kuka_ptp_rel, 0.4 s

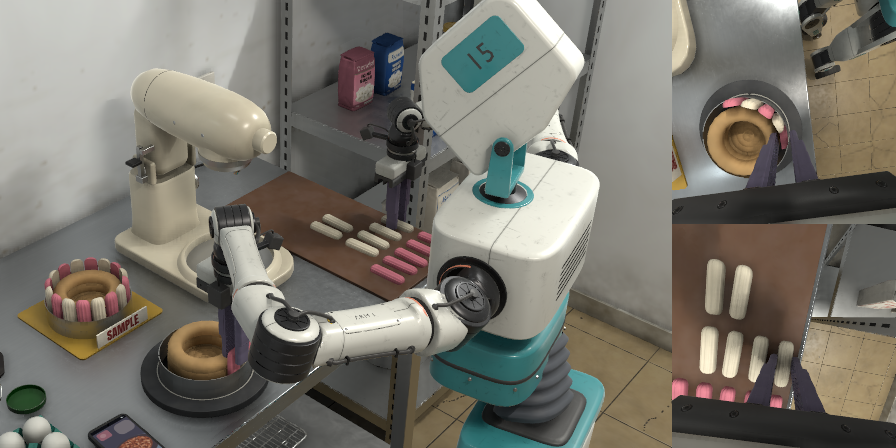R joints 88 70 -87 116 -90 92 -126, 398 -328 21, 0 0 -100, -15 -99 0, 24. L joints 120 63 -111 113 -76 90 -54, 407 304 91, 0 0 -100, -98 19 0, 20. Torso joints 349. Camera -344 1414 1204, 38 -75 -54, -88 -47 3

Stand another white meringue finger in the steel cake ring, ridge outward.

R: PTP_REL {A1 4.16, A2 -2.00, A3 4.49, A4 -0.16, A5 6.53, A6 4.69, A7 7.64}
R: GRIP(24.1)
L: PTP_REL {A1 2.44, A2 -1.20, A3 3.90, A4 -4.04, A5 7.97, A6 2.79, A7 9.94}
